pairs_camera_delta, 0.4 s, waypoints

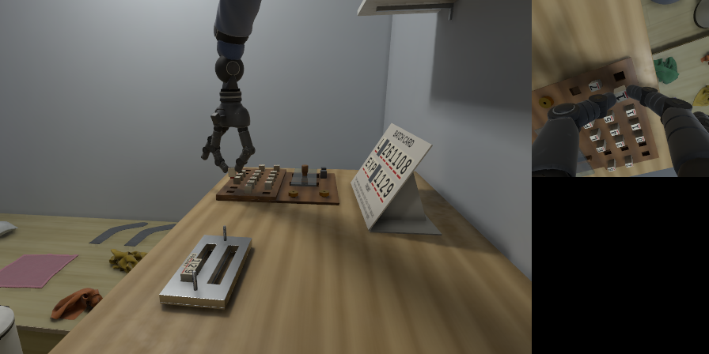R -93 -35 971, 1 96 28, -86 -13 49, 63, tips 0 -17 176, 15 18 178, -15 118 160. Base. Camera 1122, -1 -96 -27

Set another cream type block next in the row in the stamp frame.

position x=-6 y=+37 z=-145 rotation rx=-0.6 ry=+1.0 rz=+0.4 grip=-15 thumb thumb_x=+0 thumb_y=+5 thumb_z=-1 index index_x=+0 index_y=-7 index_z=-3 middle middle_x=+0 middle_y=+0 middle_z=+0 | base forward=+0 left=+0 turn_left=+0.0
